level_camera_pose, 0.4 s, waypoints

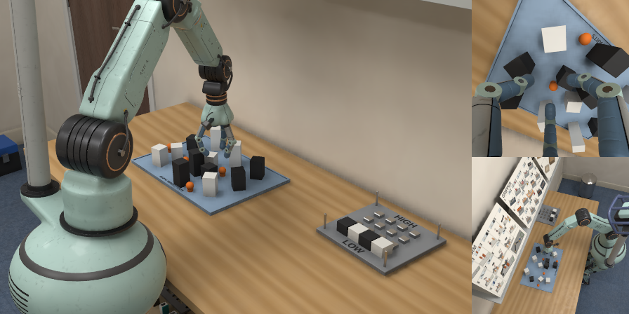R -71 777 1634, 0 100 -1, -69 0 73, 53, tips 0 -35 146, 31 18 147, -30 17 146. Base. Camera 897, -1 44 90, 100 3 0
R482694659500600499431500573053t500500500i500500500m500500500 B500500500

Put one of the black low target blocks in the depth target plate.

R475696666500600499431500572054
